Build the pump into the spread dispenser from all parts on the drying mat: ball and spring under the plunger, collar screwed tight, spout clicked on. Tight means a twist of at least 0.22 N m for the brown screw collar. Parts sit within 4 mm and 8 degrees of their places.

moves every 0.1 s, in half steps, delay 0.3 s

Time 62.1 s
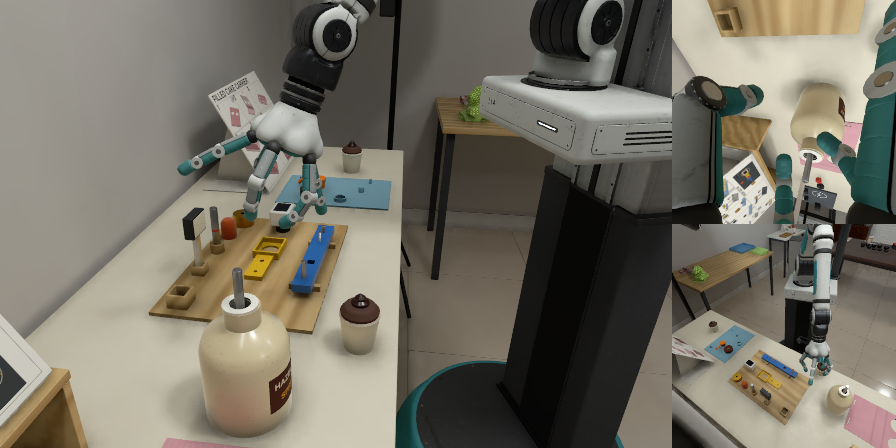C525 R474569421466592483535496407070t500457647i608465633m525535647r475535647l387463629e557435461

R511526626500536489500
R511526626500538489500
R509528625500540489500
R508528627500540489500
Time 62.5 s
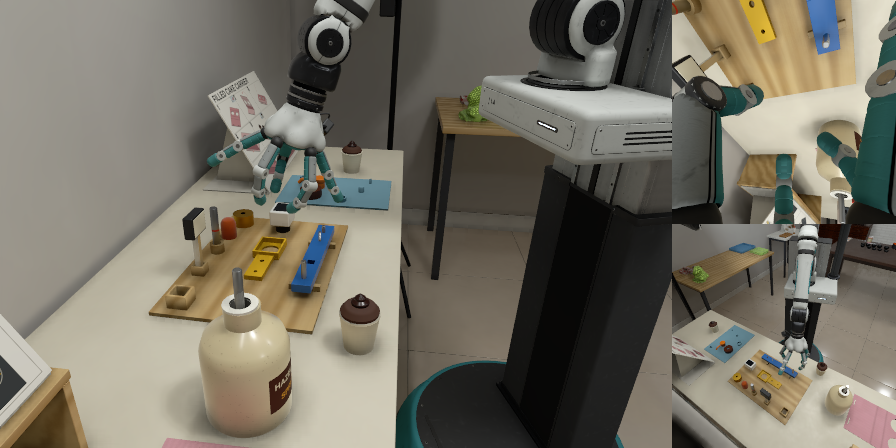C525 R476575448470595491510494401070t500457647i611464631m525535647r475535647l387463629e555434470

R508526627498540488500
R510526628498542488500
R510526628498542488500
R511526626498540488500
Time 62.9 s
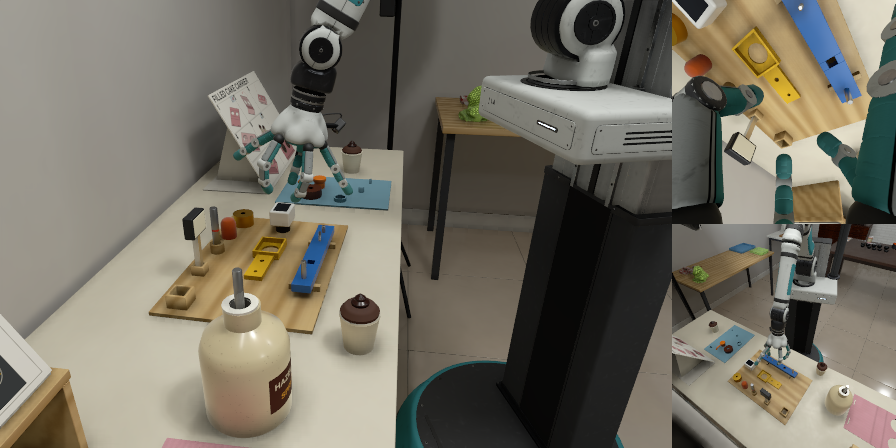C525 R478581475476597498481494402070t500457647i611464631m525535647r475535647l387463629e550436480

R511526626498540490500
R509526625499540491500
R508526627499538491500
R509526625497538492500
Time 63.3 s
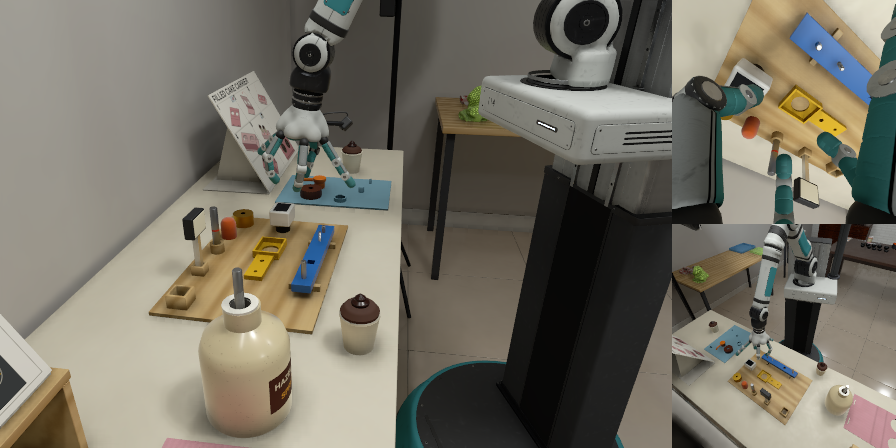C525 R480587502485599502452494412070t500457647i611464631m525535647r475535647l387463629e545441492

R511526626497536492500
R511526626499534493500
R511526626499532493500
R510528621498532495500
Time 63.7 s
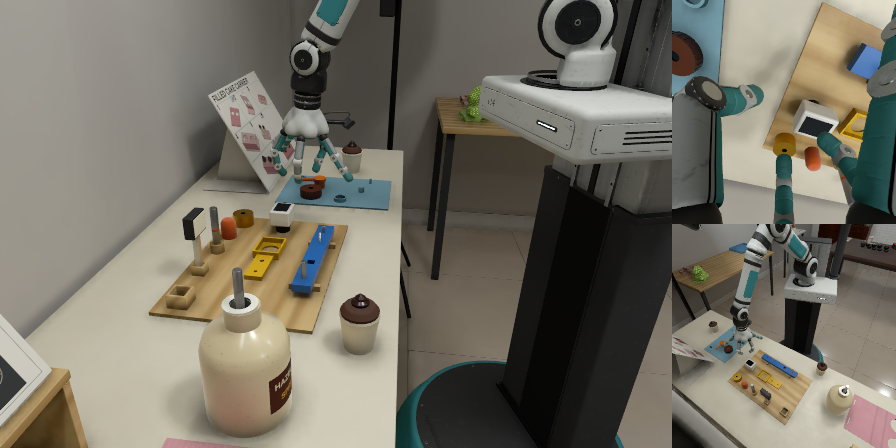C525 R481593529492600502429496430070t500457647i611464631m525535647r475535647l387463629e542448506

R509542603498526495500
R508554579499520497500
R506554544501512498500
R502544516
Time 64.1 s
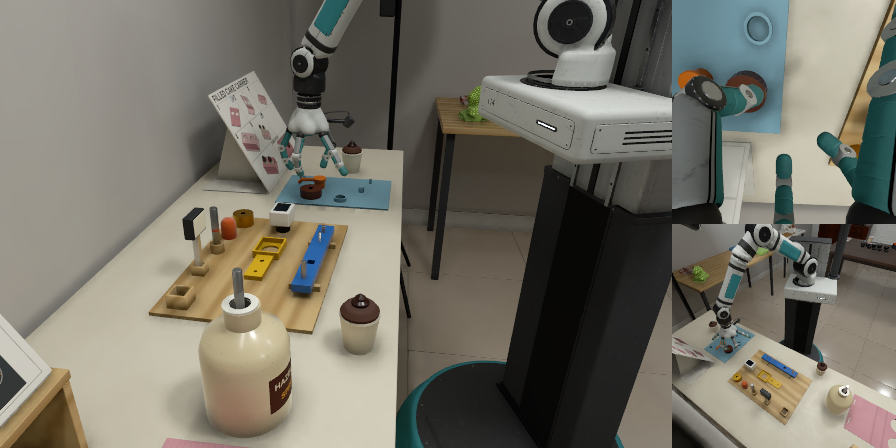C525 R483599556498600501414499450070t500457647i611464631m525535647r475535647l387463629e540458521

R500524500
hold
R502498496
R502498496500500500500
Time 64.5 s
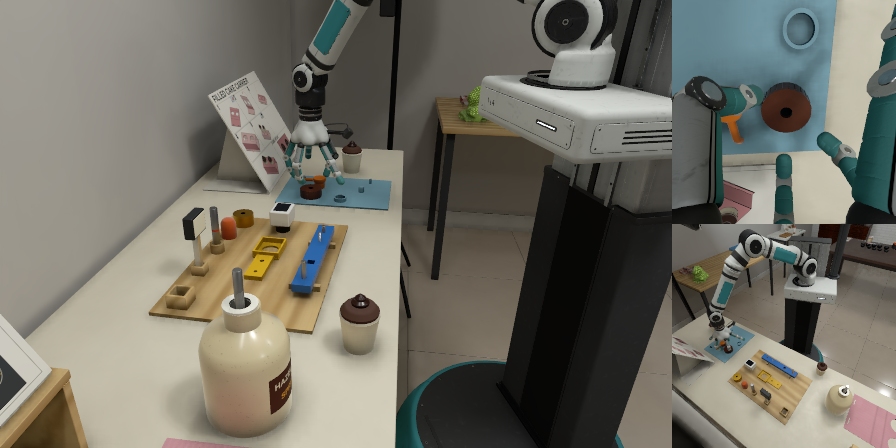C525 R484611567500600500409500458070t500457647i611464631m525535647r475535647l387463629e537470529

hold
R503500499t500502500i501499499m499498500r501499500
R503512499t500503499m498498499r502498499
R502526496t500508498i499500501m496494498r504494498l504501503
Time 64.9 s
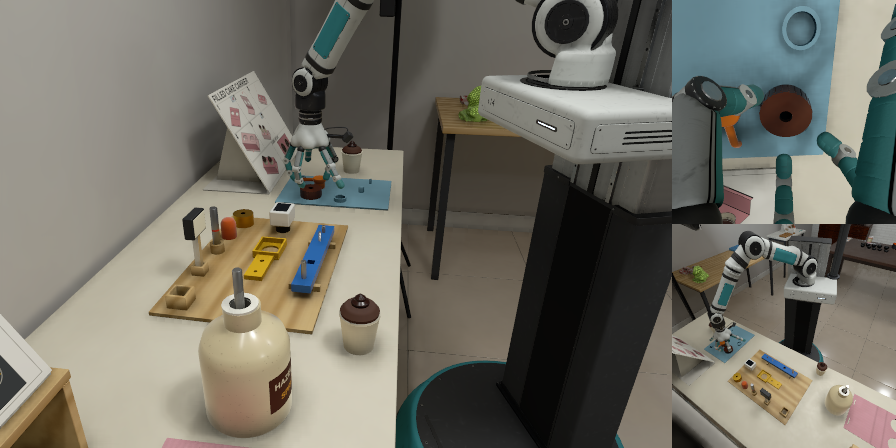C525 R484612567500600500409500458070t500457647i611464631m525535647r475535647l387463629e537470529

R500532496t500501500i501500499m499499500r501499500l499500500
R502530496
R501520498t500501501m499498501r501499501
R503510499t500504500m498497500r503495500
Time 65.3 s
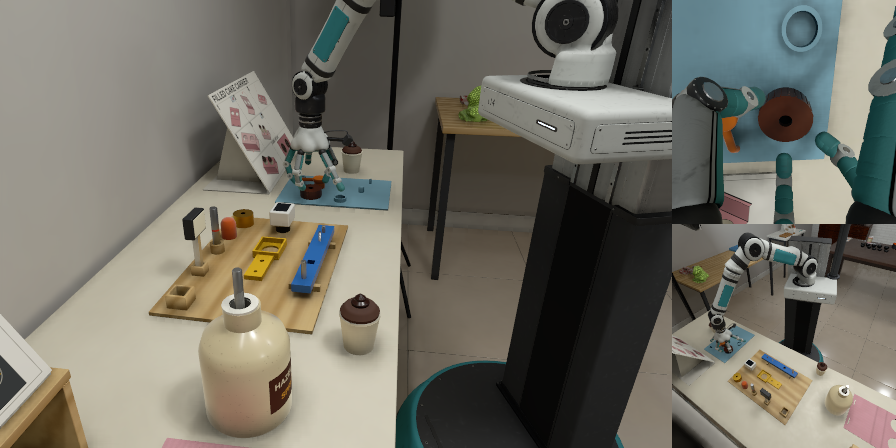C525 R484615567500600500409500458064t500460646i612463630m524533646r476532646l388464630e536473530

R503504499m497496500r503495500
Rt500505500m497496500
Rt500502500m497496500r500501500
Rt500503499m498497499r502497499l501500501
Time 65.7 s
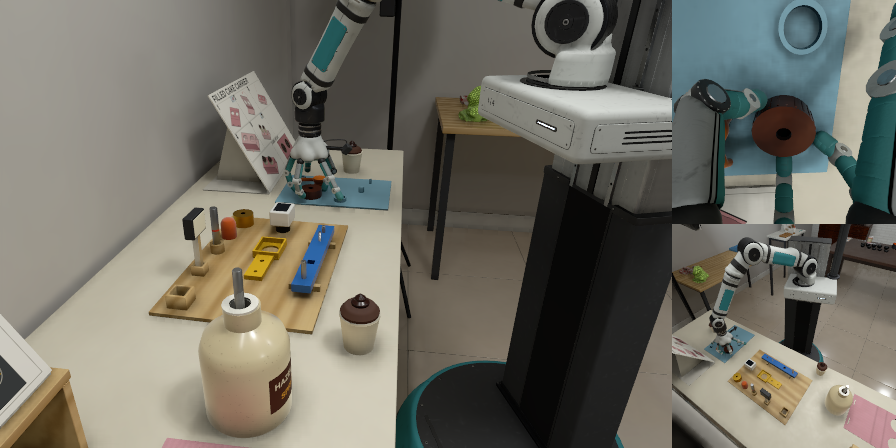C525 R484620567500600500409500458059t500463646i611464631m522530647r478531646l387464629e534476530

Rt500513495i499500500m493490496r508490496l504501504
Rt500522489i496501503m488484491r513483491l506502505
Rt500525488i494502505m487482490r513481490l506502505
Rt500525488i495502504m486481490r513481490l506502505
Ri497501502l506502505
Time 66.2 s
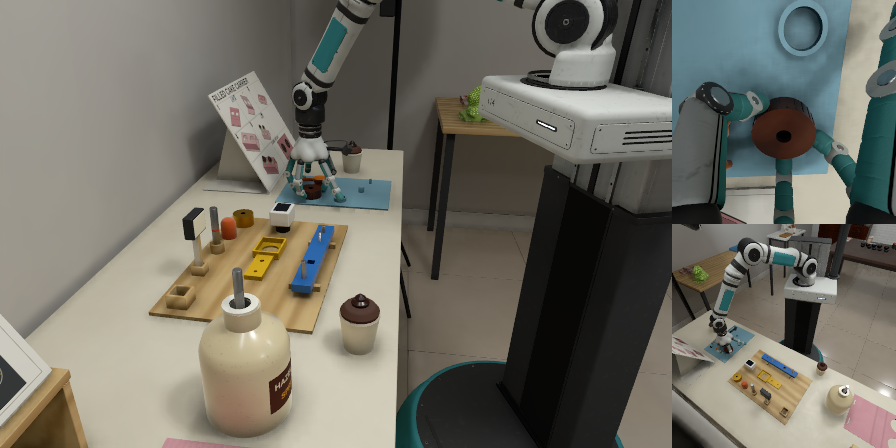C525 R484620567500600500409500458053t500465646i610464632m520528647r480528646l388464630e534477530

Ri498501501m487482490l506502505
R502496496l506502504
R502496494l505502504
hold
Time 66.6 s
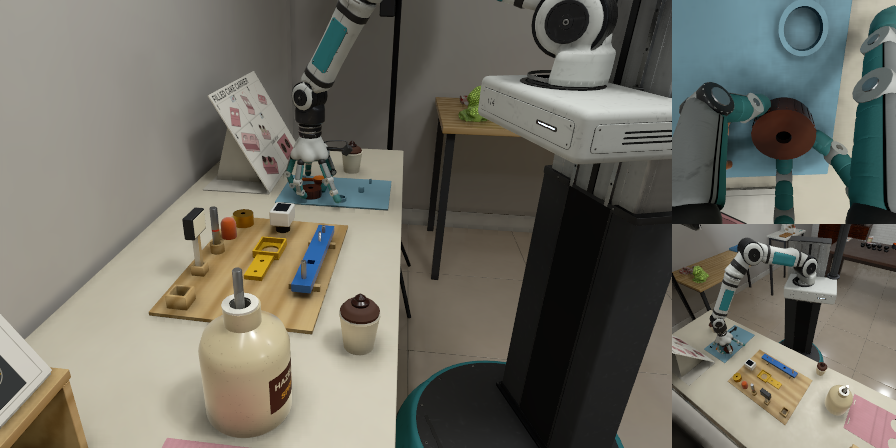C525 R484620567500600500409500458051t500467646i601467639m520527646r480527646l394466635e534477530

Ri504499497l504501502
Rl500500499
hold
R503488499
